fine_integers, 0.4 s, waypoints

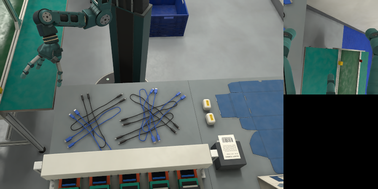R 489 -102 261, 69 -14 -71, 17 -92 35, 148, tips 0 -84 153, 73 42 153, -73 42 153. Base. Camera 829 532 1086, -48 -21 -85, -46 89 4
48903,-10182,26080,26440,4251,10357,14780,0,-8418,15253,7271,4198,15260,-7275,4200,15258,0,0,0

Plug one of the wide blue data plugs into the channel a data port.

48903,-10256,26064,26448,4256,10368,14780,0,-8412,15255,7268,4196,15261,-7268,4196,15261,0,0,1126
